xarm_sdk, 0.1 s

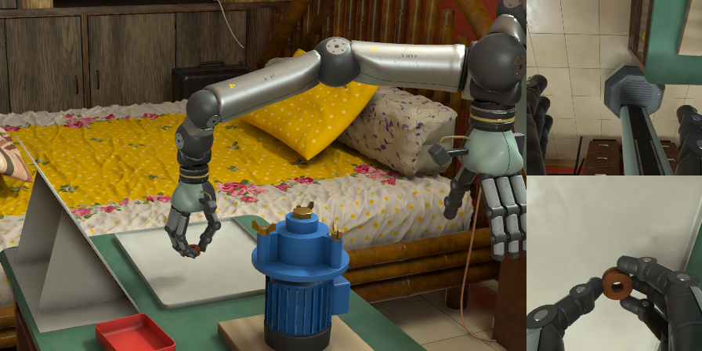R 663 -451 74, 0 -1 -100, 98 18 0, 24, tips 0 -19 144, 23 12 145, 0 23 147, -23 12 145. L 448 212 339, 0 0 -100, 0 -100 0, 126, tips 0 76 145, 23 -74 147, 0 -74 147, -23 -74 147. Base. Camera 1162 1165 781, -36 -88 -31, -93 37 2
right.set_servo_cartesian([662.7, -451.4, 73.9, -179.8, 0.8, 100.2])
right.set_gripper_position(165)
right.move_thumb(0.0, -18.9, 144.2)
right.move_index(23.0, 12.0, 144.6)
right.move_middle(0.0, 23.2, 147.4)
right.move_ring(-23.0, 12.2, 144.9)
left.set_servo_cartesian([448.5, 212.3, 338.6, -180.0, 0.2, 0.0])
left.set_gripper_position(850)
left.move_thumb(0.0, 75.7, 144.9)
left.move_index(23.0, -74.0, 146.6)
left.move_middle(0.0, -74.0, 146.6)
left.move_ring(-23.0, -74.0, 146.6)
base.move(0.0, 0.0, 0.0)

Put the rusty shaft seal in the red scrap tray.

right.set_servo_cartesian([662.0, -444.2, 86.9, -179.2, 0.7, 119.2])
right.set_gripper_position(67)
right.move_thumb(0.0, -10.6, 141.0)
right.move_index(23.0, 11.9, 144.7)
right.move_middle(0.0, 9.6, 143.7)
right.move_ring(-23.0, 12.1, 144.9)
left.set_servo_cartesian([448.4, 212.4, 338.6, -180.0, 0.2, 0.0])
base.move(0.0, 0.2, 0.0)
